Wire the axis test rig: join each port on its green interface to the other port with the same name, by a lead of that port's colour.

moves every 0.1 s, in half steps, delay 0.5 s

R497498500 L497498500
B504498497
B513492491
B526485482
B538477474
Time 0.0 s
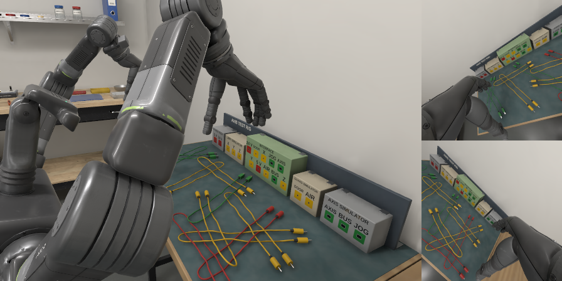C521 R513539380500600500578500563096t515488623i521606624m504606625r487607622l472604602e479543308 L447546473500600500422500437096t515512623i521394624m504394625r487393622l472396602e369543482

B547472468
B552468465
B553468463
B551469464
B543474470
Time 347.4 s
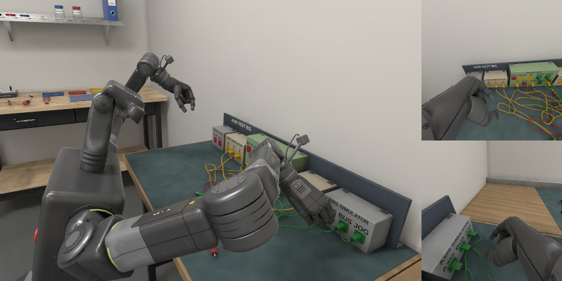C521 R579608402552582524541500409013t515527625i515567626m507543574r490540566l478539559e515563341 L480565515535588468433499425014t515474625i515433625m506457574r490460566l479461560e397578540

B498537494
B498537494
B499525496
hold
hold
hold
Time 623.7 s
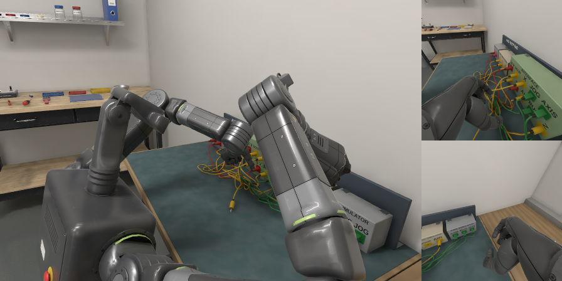C521 R559565377514588546595500470013t517527606i518567608m506544575r490540567l479539560e536567299 L534601467548582531553500415036t515487625i515417626m506457574r490460566l479461559e458554470

Lt500493498i501510498m500500499r500500499l500499499
L500500500t500498500i500501500m500500501r500501500l500499500
L507510500m500500501r500500501
L516520502r500500501l500500501
L526532502
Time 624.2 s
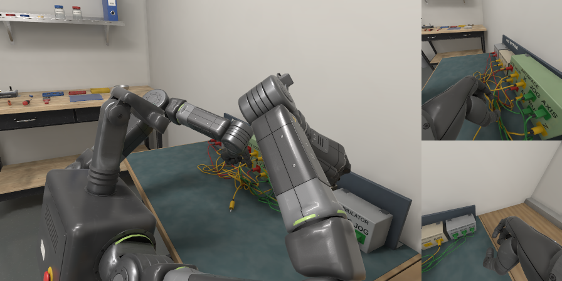C521 R559565377514588546595500470013t517527606i518567608m506544575r490540567l479539560e536567299 L534601467548582531553500415015t515474625i515432626m506457574r490460566l479461559e458554470

L532536504
L534540506
L531536509
L525532510
L521526509
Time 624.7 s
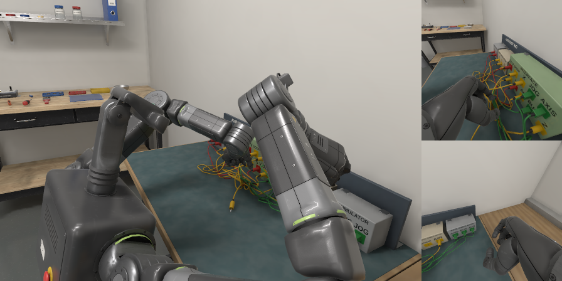C521 R558565377514588546595500470013t517527606i518567608m506544575r490540567l479539560e536567299 L536604467548582531553500415011t515472625i515435626m506457574r490460566l478460559e460556470

L514518508e515528504
L510512507e512528507
L504506505
hold
hold
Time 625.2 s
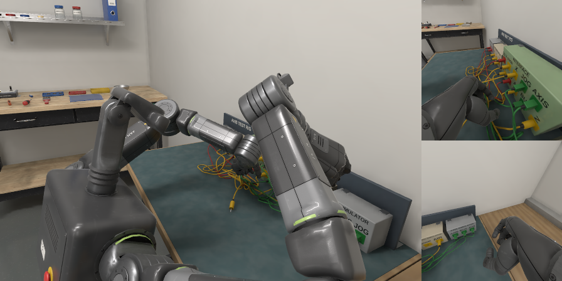C521 R559565377514588546595500470013t517527606i518567608m506544575r490540567l479539560e536567299 L544613469548582531553500415012t515472625i515435626m506457575r490460566l478461560e467563468

hold
hold
hold
L497498500
hold
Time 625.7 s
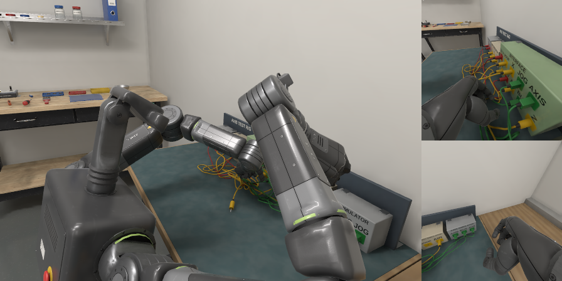C521 R559565377514588546595500470013t517527606i518567608m506544575r490540567l479539560e536567298 L547616470548582531553500415012t515472625i515435626m506457575r490460566l478461560e469567469

hold
L508508506e510522503
L520520513e519540502
L531530519e523554503
L533526520t500496500i500504500e522548497
L526522515t500494500i500506500e521544496
L519512512t500494500i500506500e512532497
L510506507t500494500i501506500e511528499
Lt500495500i501506500e506516499
Lt500495500i501506500
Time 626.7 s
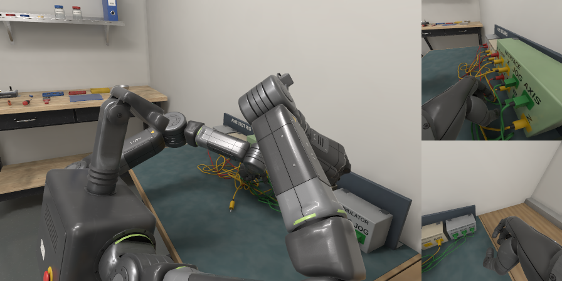C521 R559566377514588546595500470013t517527606i518567608m506544575r490540567l479539560e536567299 L551620473548582531553500416011t515472625i515435626m506457575r490460566l478461560e471573469

L499498502t500495500i500506500e504514501
Lt501498499e506522502
Lt502486495i503516494m500500498r500500498l501500499
Lt503474490i505526489m500500497r500500497l501500497
L500498500t504468486i506531484m500500497r500500497
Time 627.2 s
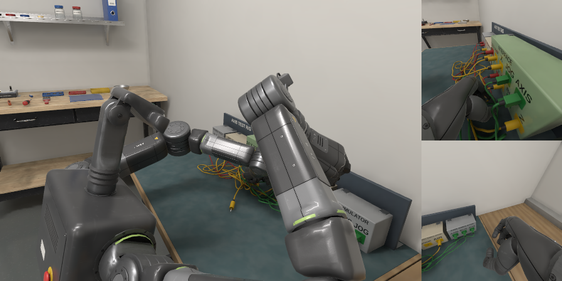C521 R558565377514588546595500470013t517527606i518567608m506544575r490540567l479539560e536567299 L555623475548582531553500415000t515463625i516443626m506457575r490460566l478461560e474581469

Lm500500497r500500497l501500497
Lm500500497r500500497
Lm500500497r500500497l500500498
Lm500500497r500500497l500500498
L500498503
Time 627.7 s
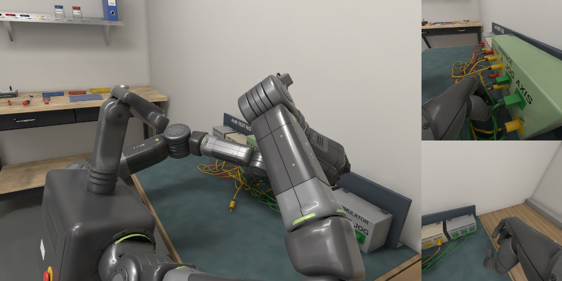C521 R558565377514588546595500470013t517527606i518567608m506544575r490540567l479539560e536567299 L555623475548582531554500416000t514463625i517448626m506456572r490460564l479461558e474583470

L502498504m500500497r500499497l500499498
L506498505
L511498506m500500497l500499498
L514498505m500499498r499499498l500499498
L515498507
L517498508500500497500
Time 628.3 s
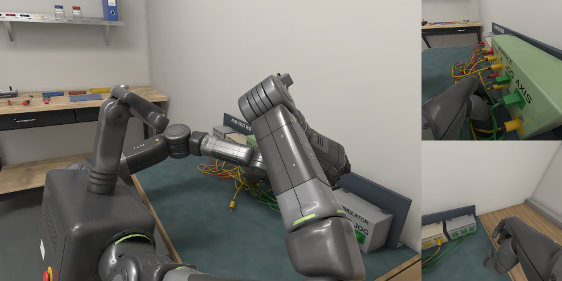C521 R558565377514588546595500470013t517527606i518567608m506544575r490540567l479539560e536567299 L555623475548582531553500415000t514461625i516446626m506456567r490460559l479460554e475583470

L517500508m500499499r500498499
L515500509
hold
L514498508
L515500507
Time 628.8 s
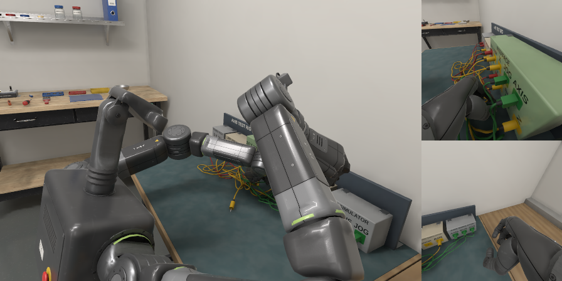C521 R558565377514588546595500470013t517527606i518567608m506544575r490540567l479539560e536567299 L556623475548582531554501416000t511460624i516445626m506456564r490459556l478459551e475584468

L516502505
L515504507
L514504508
L513504510
hold
L514502508
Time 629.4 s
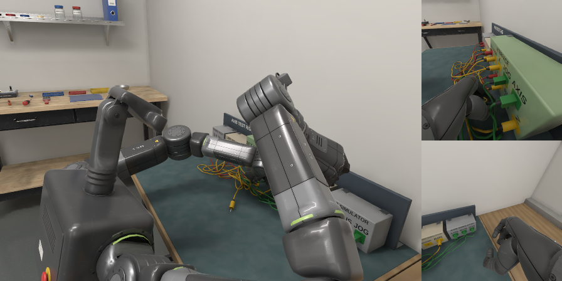C521 R558565377514588546595500470013t517527606i518567608m506544575r490540567l479539560e536567299 L557623475548582531554500416000t510459624i516445627m506455563r490457556l478459551e476584468

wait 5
L504502505t508475489i506530486m500501501r500500501
L494502501t507489495i503515493m500501505r500501504l500501501
L492502501t505506500i500497498m500500506r500503509l501502505
L491498498t504501500i500500499m500501508r500501506l501502508
L477484490t503506501i499495500m500502505r500500503
L462470481t503511501i499489500m500501504r500500502
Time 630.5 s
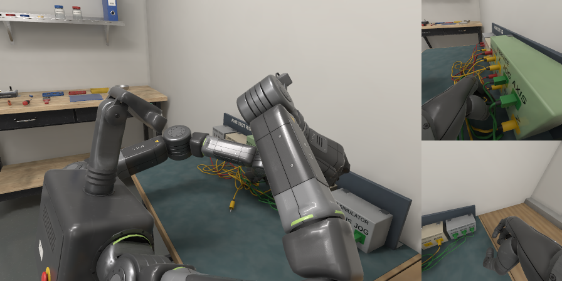C521 R558565377514588546595500470013t517527606i518567608m506544575r490540567l479539560e536568299 L557623475548582531554500416000t510459624i516444627m506455563r490457556l478459551e476584468

L448460475t501512500i499489499r500501503l500500502
L450460474t500507500i499493500m500499502r500500502l500500501e480466513
L463472482t499502499i500498500r500500501e488468503
Lt499499500
Li500501500
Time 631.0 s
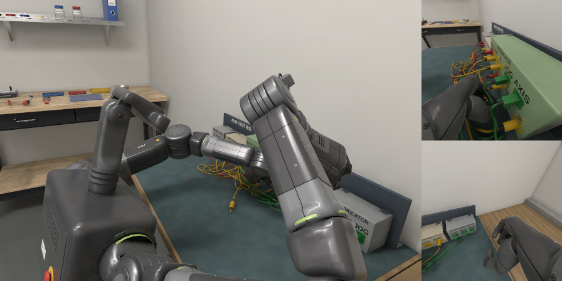C521 R559566377514588546595500470013t517527606i518567608m506544575r490540567l479539560e536567299 L555623475549582531554500416000t514463624i516443626m507457572r490459563l479461558e474583470

hold
hold
hold
hold
L483478489e492470494
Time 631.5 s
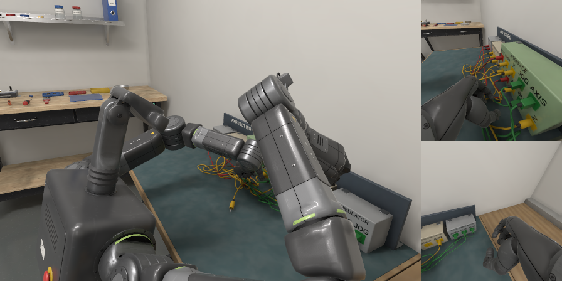C521 R558565377514588546595500470013t517527606i518567608m506544575r490540567l479539560e536567299 L546616470549582531554500416014t515474624i515433625m507456574r490459566l479461560e470577473

L467458480e482442491
L458442475e472422484
L461448478e475430480
L475470486e485460486
L489486494e497484490
hold
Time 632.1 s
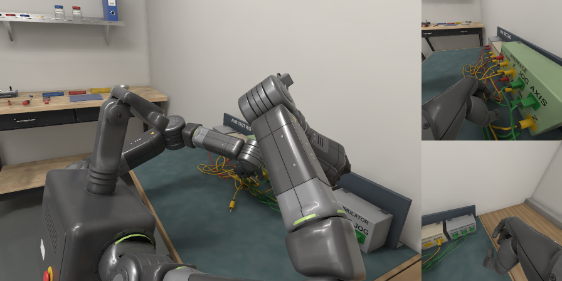C521 R559566377514588546595500470013t517527606i518567608m506544575r490540567l479539560e536567299 L546615469548582531554500416014t515473624i515433625m507456574r490459566l479461560e470576473

hold
hold
B500500496
B500500483
B500500465
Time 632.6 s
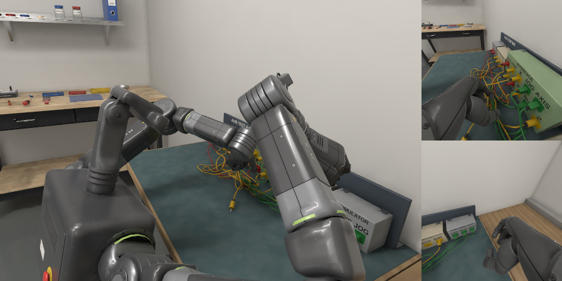C521 R558565377514588546595500470013t517527606i518567608m506544575r490540567l479539560e536567299 L539606465549582531554500416014t515473624i515433625m507456574r490459566l479461560e464562470

B501500447
B501500437
B501500431
B500500433
B500500442
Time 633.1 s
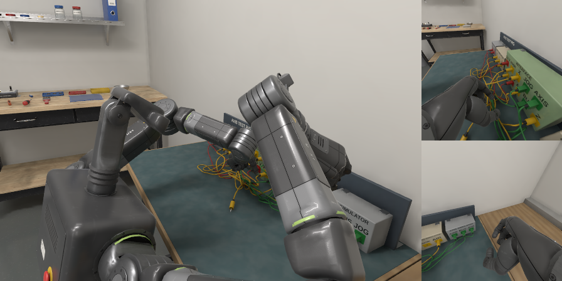C521 R559565375515588545595500468013t517527606i518567608m506544575r490540567l479539560e535567297 L540606463549582530552500415014t515473624i515433625m507456574r490459566l479461560e466562470

B500500457
B501500474
hold
hold
hold
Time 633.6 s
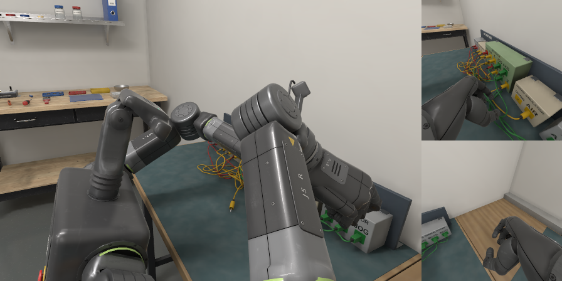C521 R557566346524588541586500449013t517527606i518567608m506544575r490540567l479539560e517567275 L558606436554582519533500405014t515473624i515433625m507456574r490459566l479461560e487562458

hold
hold
hold
hold
hold
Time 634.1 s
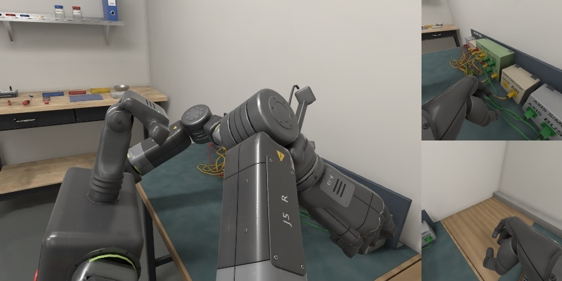C521 R554566335528588539581500441013t517527606i518567608m506544575r490540567l479539560e508567267 L563606424556582514525500403014t515473624i515433625m507456574r490459566l479461560e494562453

Lt500501500i500499500
Lt500508502i499490502
Lt500522502i499476502
Lt500532499i500470499
Lt501530497i501473496
hold
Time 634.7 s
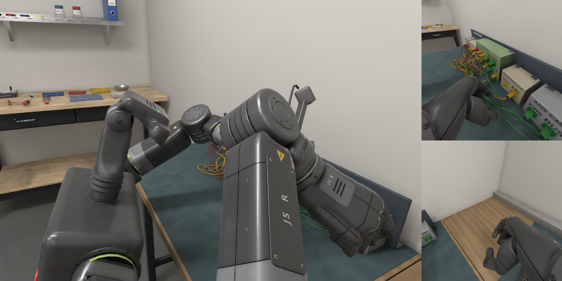C521 R554565335528588539581500441013t517527606i518567608m506544575r490540567l479539560e508567267 L563606424556582514524500403014t515473624i515433625m507456574r490459566l479461560e494562453

hold
hold
Lt500501500
hold
hold
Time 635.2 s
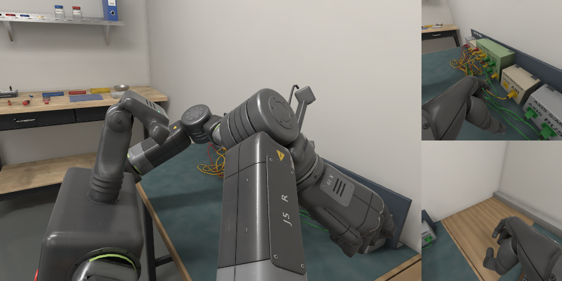C521 R554565335528588539581500441013t517527606i518567608m506544575r490540567l479539560e508567267 L563606424556582514525500403066t515508624i515398625m507456574r490459566l479461560e494562453

L478502519499518502500t500498501i500505502e474478533
L459506537499536504500t500493502i500512502e450470575
L444510553500556507500t500488501i500516499e429478615
L443512554500568507500t500488500i500512496e419498627
L447512550501574508500t500490498i500510489e417526633
L449510547501576508500t500492493i501511484e409540627
L454510543503574510500t500489486i501511487
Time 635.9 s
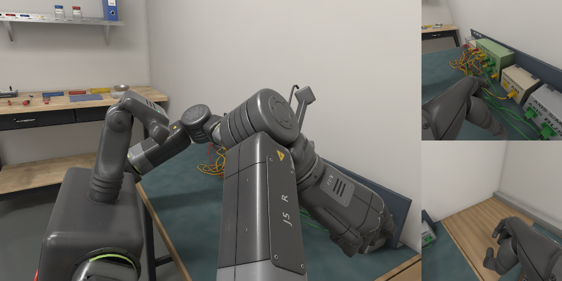C521 R554566335528588539581500441013t517527606i518567608m506544575r490540567l479539560e508567267 L562606425556582512521500402071t515512623i515395624m507456574r490459566l479461560e493561454

L457510543504574508500t500489484i501510493
L459510539505574506500t500489489i501509499
L461512541505574506500t501489495i501505500
L459514539508576506500t501490498i500504500e408556558
L459516539509576505500t500497499i500502500e413548544
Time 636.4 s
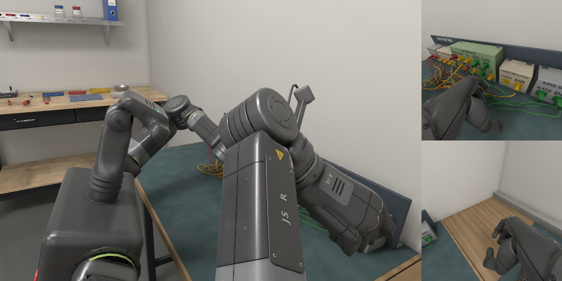C521 R554565335528588539581500441013t517527606i518567608m506544575r490540567l479539560e508567267 L550609436549585483467500406042t516495622i516419614m507456574r490459566l479461560e474562484

L461520538508576503500i500502500
L461522538508574503500t501500500
L458530538509574502500t501497500
L455536539508570499500i500504499m500500499l500500499
L459536534507554498500t500499500i500501500m499500500l500500499
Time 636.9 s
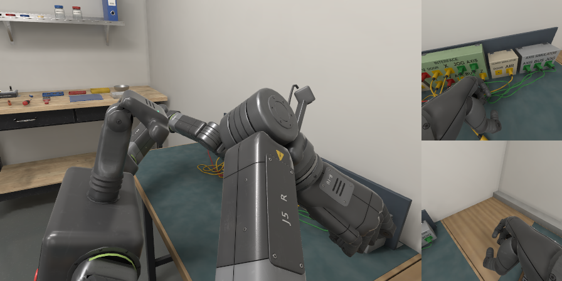C521 R554565335528588539581500441013t517527606i518567608m506544575r490540567l479539560e508568267 L540612444529589463422499438020t516478607i517431608m507456574r490459566l479461560e450576505

L468530526504534498500t500499500i500499500l501500500
L480518513503516500500m500500501
hold
hold
hold
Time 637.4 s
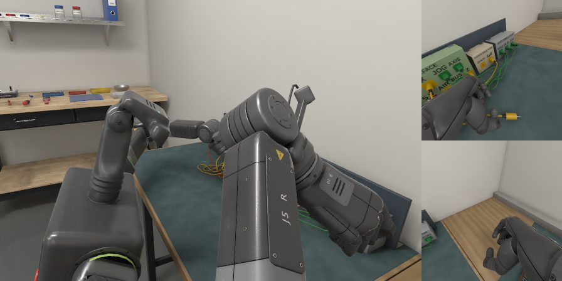C521 R554565335528588539581500441013t517527606i518567608m506544575r490540567l479539560e509568267 L528620454499592461400500501014t517474606i517434608m507456574r490459566l479461560e436588511

hold
hold
hold
hold
hold
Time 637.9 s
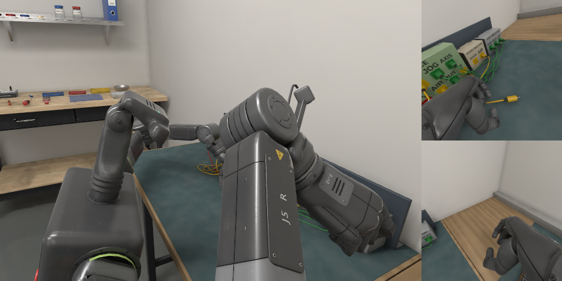C521 R554565335528588539581500441013t517527606i518567608m506544575r490540567l479539560e509568267 L524624458494593463401500516014t517473606i517433608m506456575r490459566l479461560e432591512

L498498499
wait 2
L496504472514506498500
L495512448528512496500e532476494
L493524434539518492500e547466488
L492534441537516491500
L493538460525510494500
L496534479510504497500t500497500i500503500
L498520496t500495500i500505500
hold
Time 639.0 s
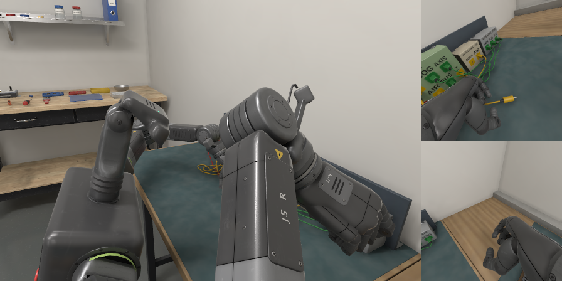C521 R554565335528588539581500441013t517527606i518567608m506544575r490540567l479539560e509568267 L524625453494595471402500520014t517473606i517433608m506456575r490459566l479461560e435589512

L497498500i500505500
Li501505500
Lt500499500i501505500
Lt500498500i500505500
Lt501498499i501503498m500500499
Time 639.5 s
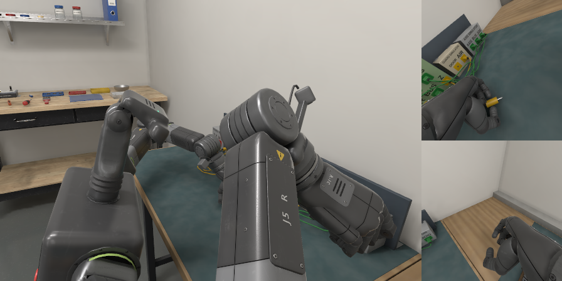C521 R554565335528588539581500441013t517527606i518567608m506544575r490540567l479539560e508568267 L523634445496599488404500527010t517471606i517435608m506456575r490459566l479461560e442587510

Lt502490495i502510494m500500497r500500498l500500498
Lt502483490i503515489r500500497
Lt502482490i503516489m500500497l500500497
Lt502481490i503518489m500500497r500500497
Lm500500497r500500497l501500497
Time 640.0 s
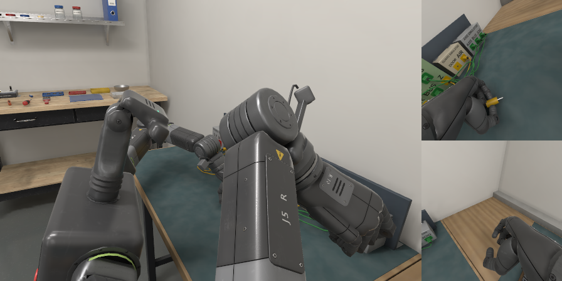C521 R554565335528588539581500441013t517527606i518567608m506544575r490540567l479539560e508568267 L523634445496599488404500527005t517468606i518441608m506456575r490459566l479461560e442587510

Lm500500497r500500497
Lm500500497r500500497l500499498
Lm500500497r500500497l500500498
L501494496497498500500
L504484485494496501500m500500497r500499498l500499498
